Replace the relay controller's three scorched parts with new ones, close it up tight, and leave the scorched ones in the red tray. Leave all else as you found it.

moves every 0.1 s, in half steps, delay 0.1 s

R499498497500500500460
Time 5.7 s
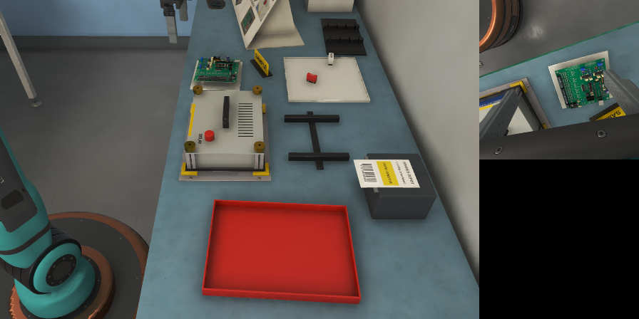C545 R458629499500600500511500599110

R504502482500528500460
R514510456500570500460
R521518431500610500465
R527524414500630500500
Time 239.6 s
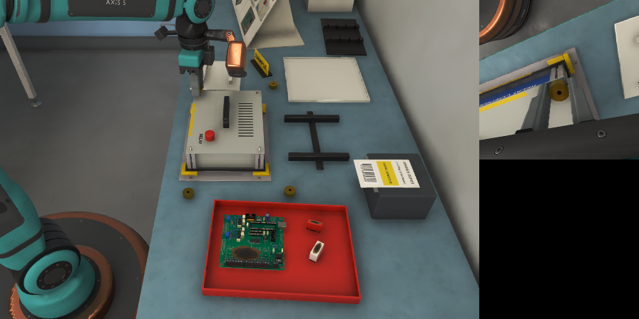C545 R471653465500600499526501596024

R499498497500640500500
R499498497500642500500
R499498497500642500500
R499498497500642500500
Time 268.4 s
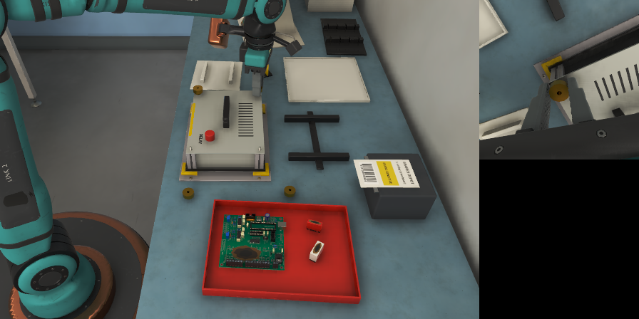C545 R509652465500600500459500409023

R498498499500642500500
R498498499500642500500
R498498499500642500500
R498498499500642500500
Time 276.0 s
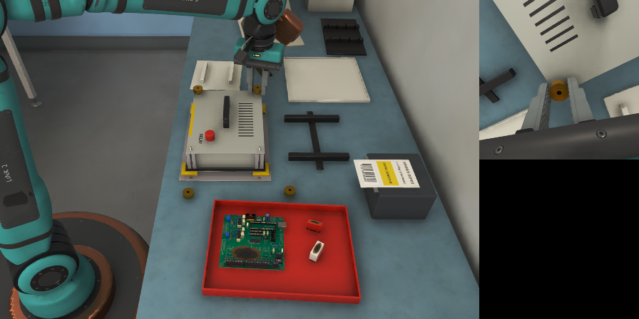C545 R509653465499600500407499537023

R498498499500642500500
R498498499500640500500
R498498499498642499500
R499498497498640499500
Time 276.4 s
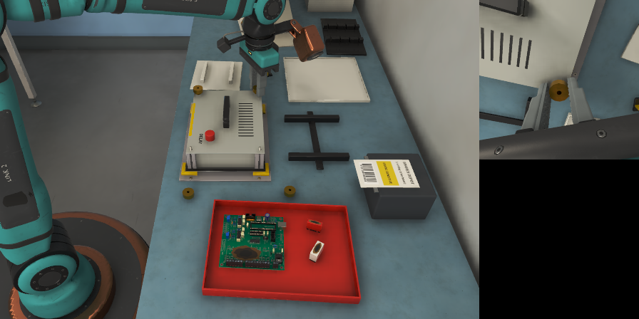C545 R509653465500600501463499593023

R499498497498642499500
R499498497498640499500
R499498497500642500500
R499498497500640500500
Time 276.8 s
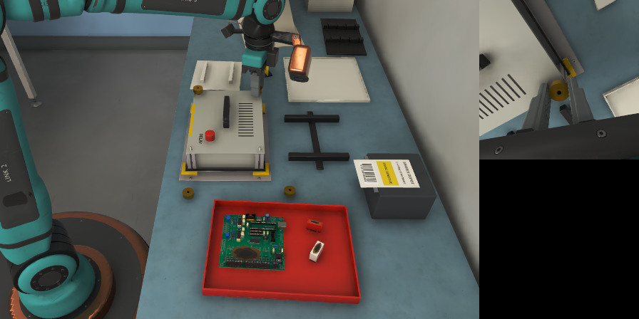C545 R509653465500600500542499591023

R499498497500642500500
R499498497499640502500
R499498497499642502500
R499498497499642502500
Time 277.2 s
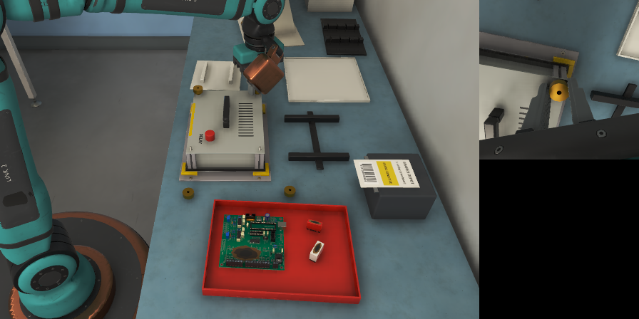C545 R509653465501600500597499522023

R499498497499642502500
R499498497499640502500
R499498497500612500500
R499498497500568500500
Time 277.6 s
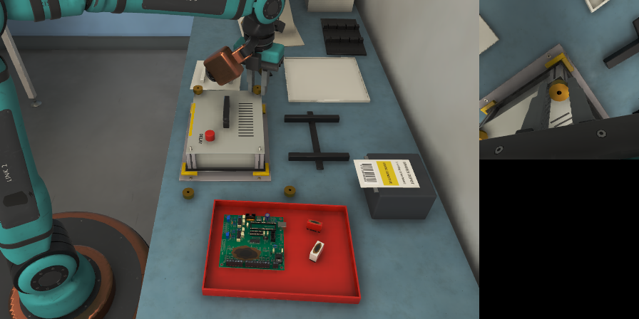C545 R509653465500600500588499453023

hold
R499498497502508501500
hold
hold
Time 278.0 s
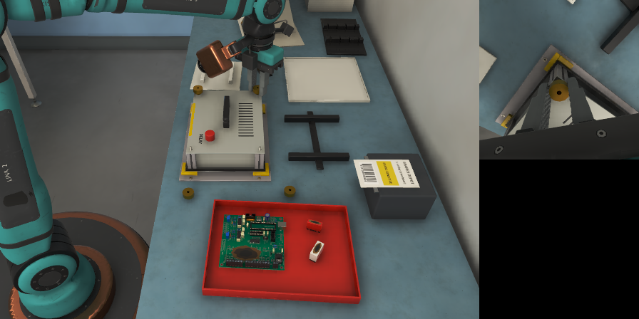C545 R509653465500600500577500436023

hold
R499498497500464500510
R499498497500426500509
R499498497500388500500
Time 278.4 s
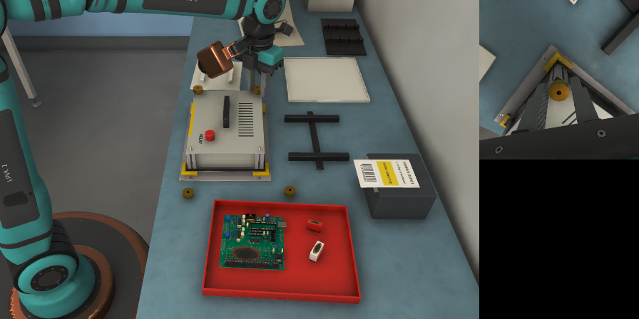C545 R509653465500600500586500448032

R496498499500370500500
R496498499500362500500
R496498499500360500500
R498496499500360500500
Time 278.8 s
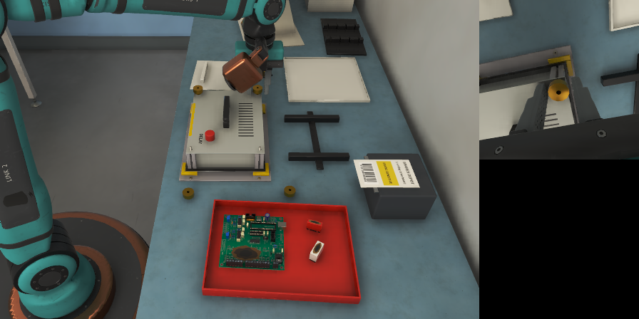C545 R509653465500600500598500522032

R498496499500360500500
R498496499501358498500
R498498499501358498500
R498498499501358498500
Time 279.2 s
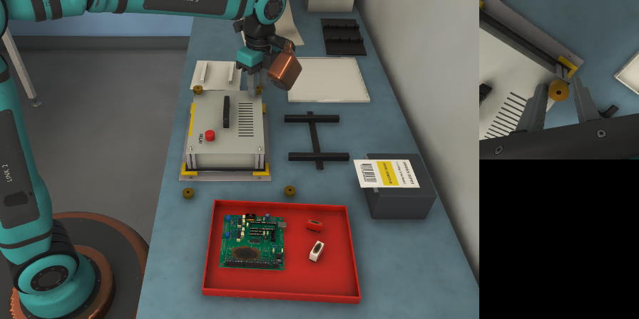C545 R509653465500600500551500586032

R499498497500360500500
R499498497500360500500
R499496497500360500500
R496496499502358501500
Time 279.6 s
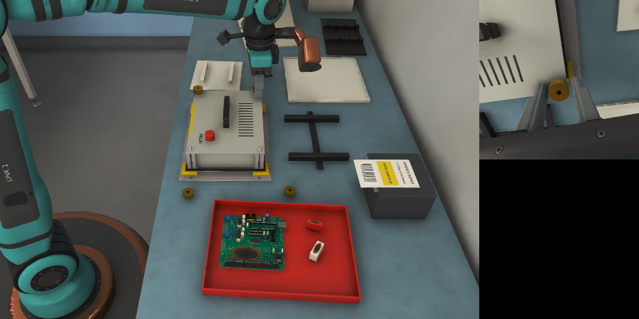C545 R509653465500600499473500596032

R496496499502358501500
R498498499502358501500
R499498497503360499500
R499498497503360499500
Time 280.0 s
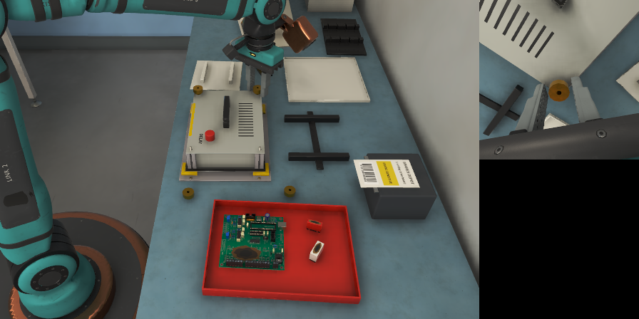C545 R509653465500600500417500555032

R499496497500360500500
R498496499500358500500
R498498499500358500500
R498498499502360501500
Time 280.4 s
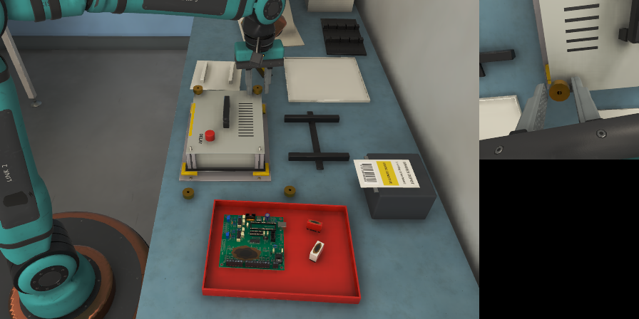C545 R509653465500600500403500478032

R499496497500360500500
R498496499500360500500
R498498499500358500500
R496498499499358502500
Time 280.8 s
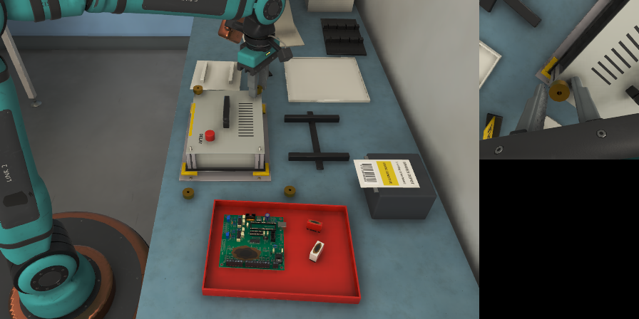C545 R509653465500600500458500409032

R499498497499360502500
R499496497500388500500
R499496497500432500500
hold
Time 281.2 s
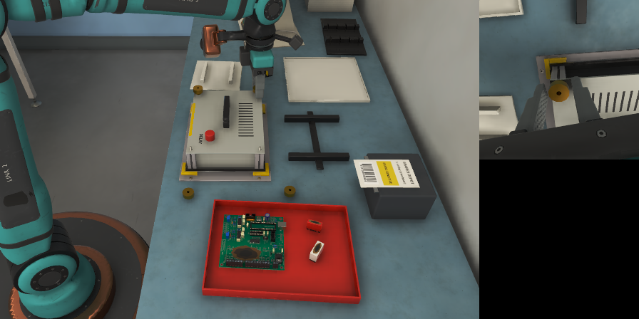C545 R509653465500600500524500403032

R498498499
hold
R498498499500500500500
hold
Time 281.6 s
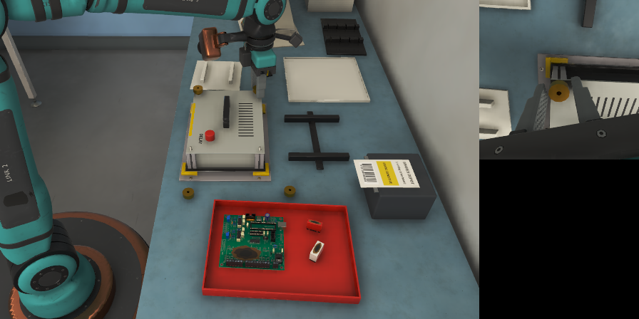C545 R509653465500600500527500404032

hold
R496496499500536500468
R498498499500572500500
R498498499500610500500
R498498499500628500500
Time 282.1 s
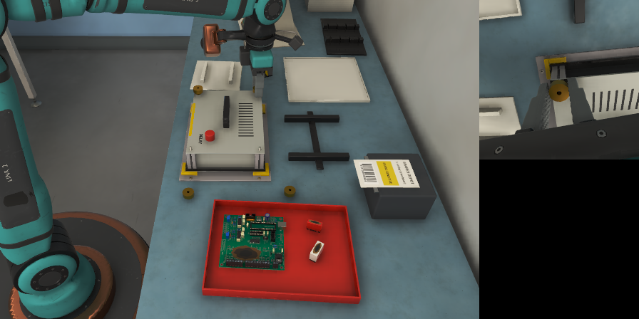C545 R509653465500600500496500400024

R498498499500638500500
R498498499500640500500
R498498499500642500500
R498498499500642500500
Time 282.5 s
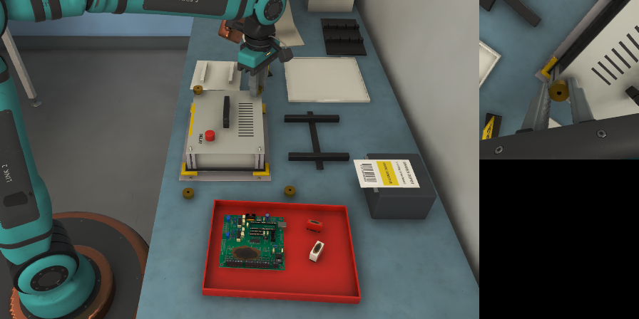C545 R509653465500600500433500426024

R498498499500642500500
R498498499500640500500
R498498499500640500500
R498498499500640500500
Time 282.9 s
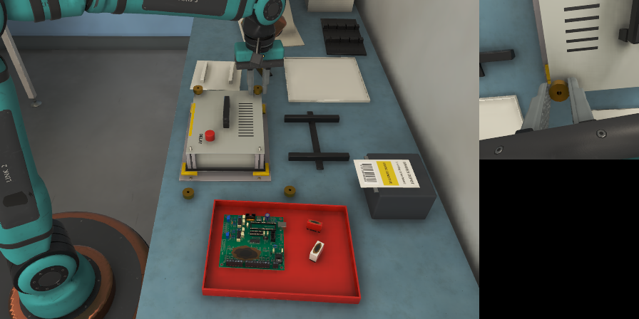C545 R509653465500600500400500508024

R498498499500642500500
R498498499500642500500
R498498499500642500500
R498498499500640500500
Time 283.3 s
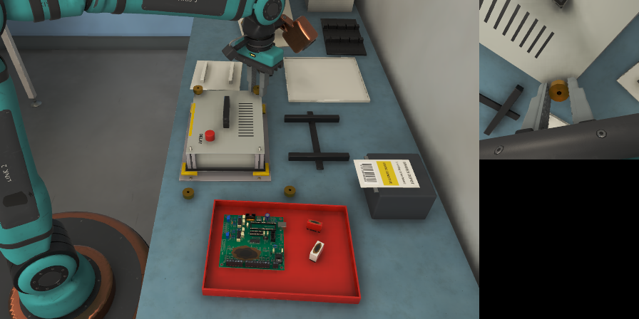C545 R509653465500600500437500578024

R498498499500640500500
R498498499500640500500
R498498499500642500500
R498498499500642500500
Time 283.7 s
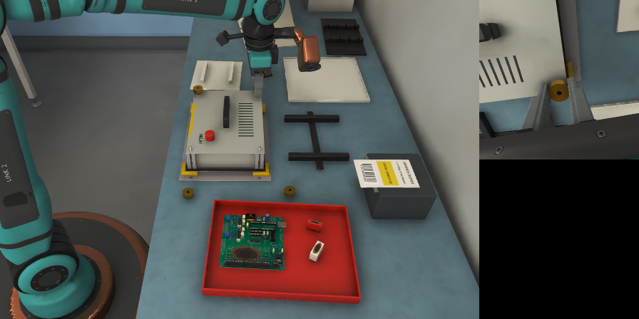C545 R509653465500600500513500599024

R498498499500642500500
R498498499500640500500
R498498499500640500500
R499498497500640500500
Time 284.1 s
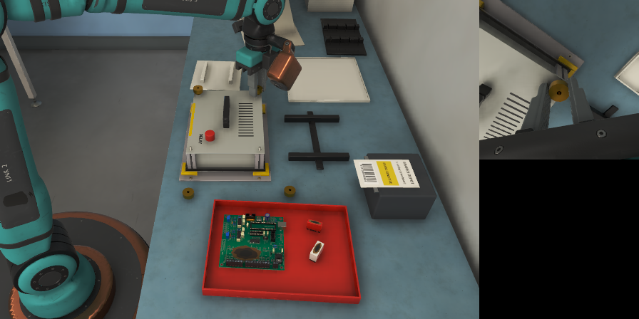C545 R509653465500600500575500567024

R499498497500642500500
R499498497500642500500
R499498497500642500500
R498498499500640500500
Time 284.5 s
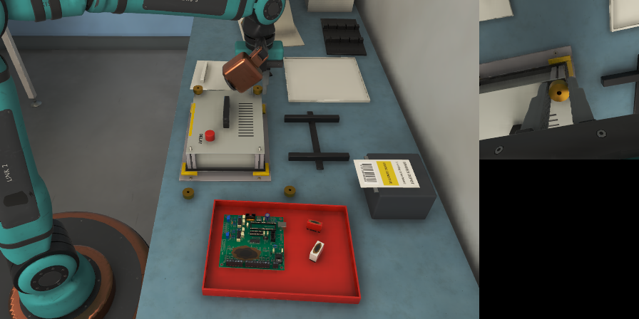C545 R509653465500600499598500482024

R498498499500612500500
R498498499500570500500
hold
hold
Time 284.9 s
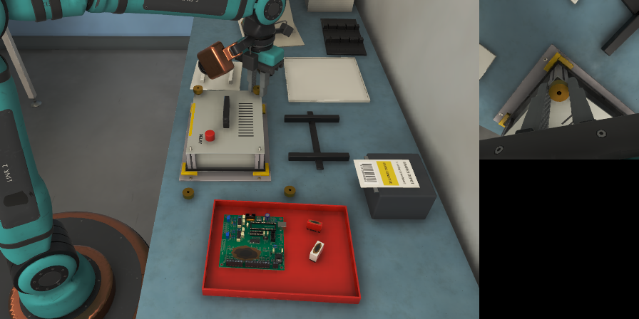C545 R509653465500600500577500436024

hold
hold
R499498497500464500510
R499498497500426500509
R499498497500388500500
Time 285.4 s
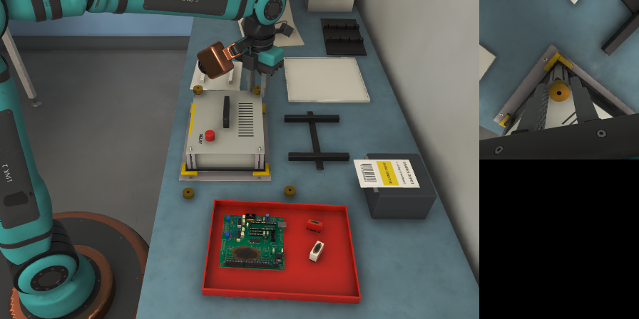C545 R509653465500600500586500449033

R496496499500372500500
R496496499501364498500
R496496499501360498500
R498496499501358498500
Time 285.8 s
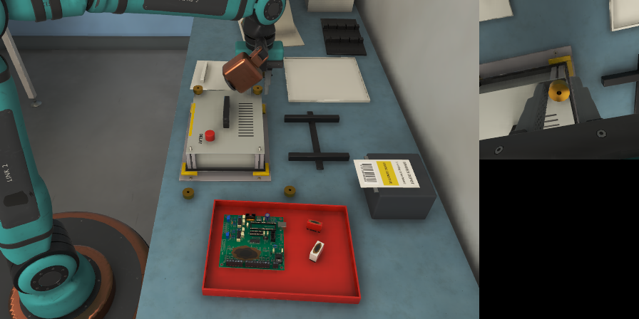C545 R509653465500600500598500521033

R498498499500358500500
R498498499500358500500
R499498497500360500500
R499496497501360498500
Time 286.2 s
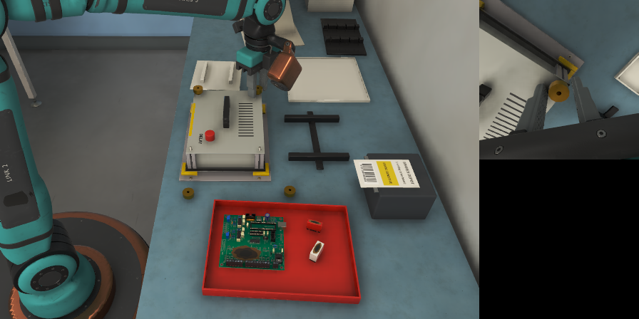C545 R509653465500600500551500586033

R499496497501360498500
R498496499501358498500
R498496499500358500500
R498496499500358500500
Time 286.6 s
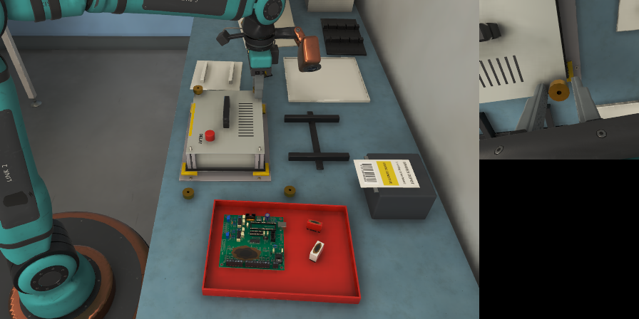C545 R509653465500600500473500596033

R498498499502360501500
R497498497502360501500
R497498497502360501500
R497496497500360500500
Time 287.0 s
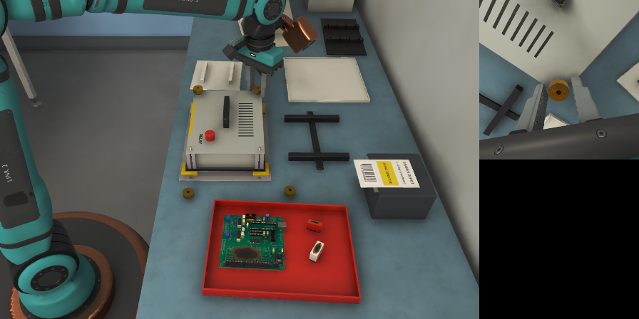C545 R509653465500600500412500547033

R498496499500358500500
R498496499500358500500
R498498499502358501500
R499498497502360501500
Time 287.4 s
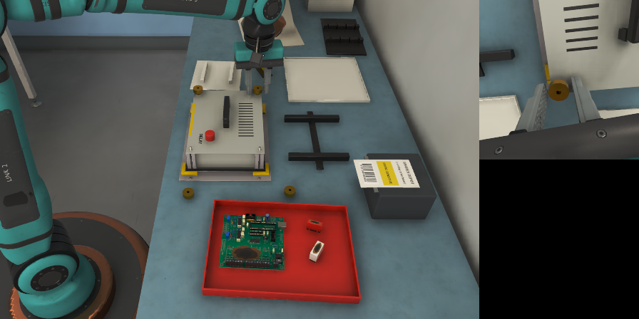C545 R509653465500600500405500468033

R499496497502360501500
R499496497500360500500
R498496499500358500500
R498498499500358500500
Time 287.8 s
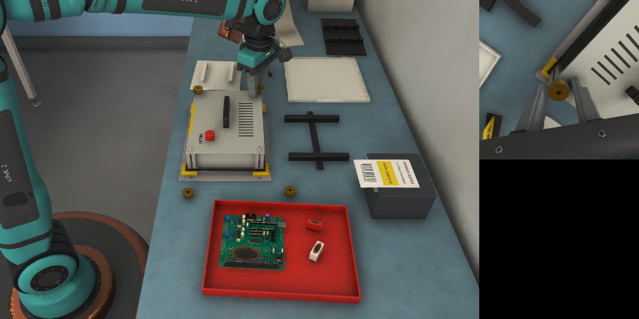C545 R509653465500600500458500409033

R498498499500360500500
R498498499500388500500
R498496499498432499500
hold
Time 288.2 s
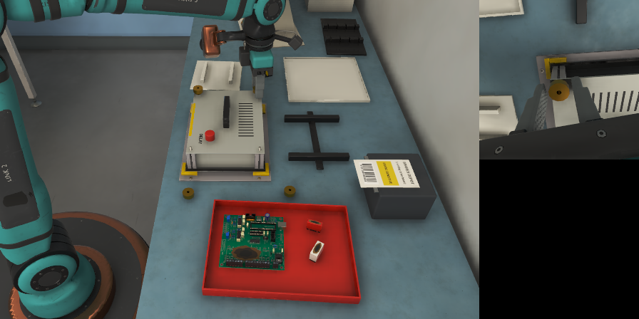C545 R509653465500600500521501402033

hold
R499498497500500500500
hold
hold
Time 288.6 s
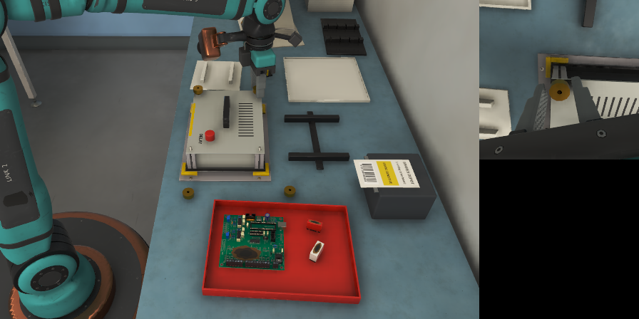C545 R509653465500600500527500404033

R498498499500536500468
R496496499500572500500
R498496499500612500500
R498496499500630500500
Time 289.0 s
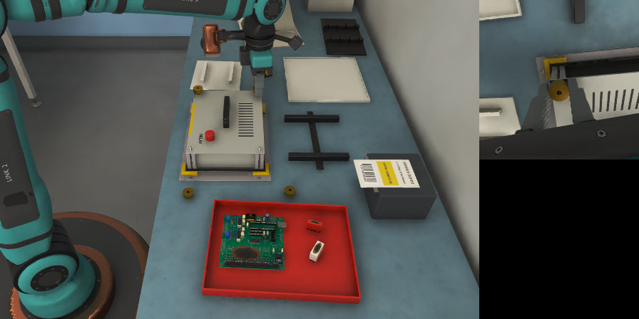C545 R509653465500600500496500400024

R498496499500640500500
R498496499500644500500
R498496499500644500500
R498498499500646500500
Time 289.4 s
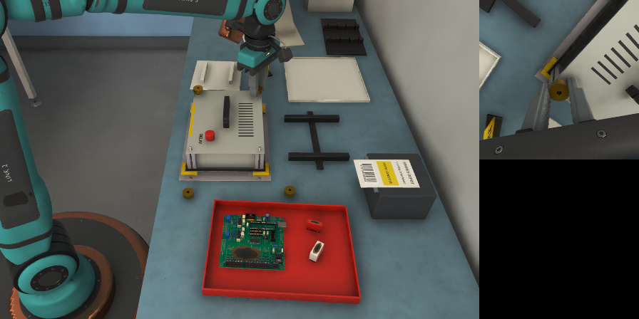C545 R509653465500600500425500434024

R498498499500646500500
R498498499500646500500
R498498499500644500500
R498498499500644500500
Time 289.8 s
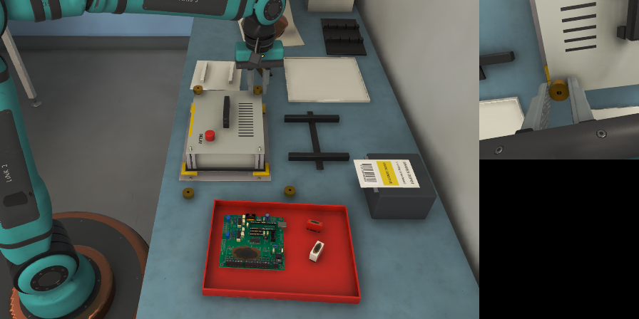C545 R509653465500600500400500502024

R498498499500644500500
R498498499500646500500
R498498499500646500500
R498498499500646500500
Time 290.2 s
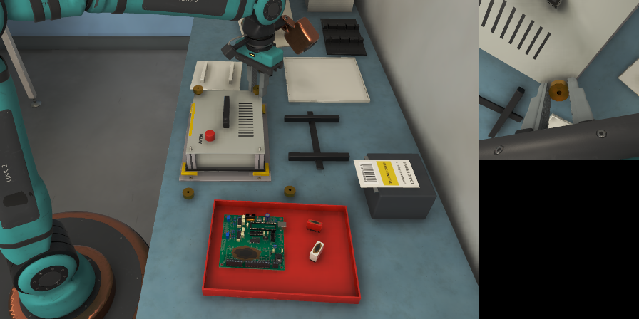C545 R509653465500600500442500581024

R498498499500646500500
R498498499500646500500
R498498499500648500500
R498498499500648500500
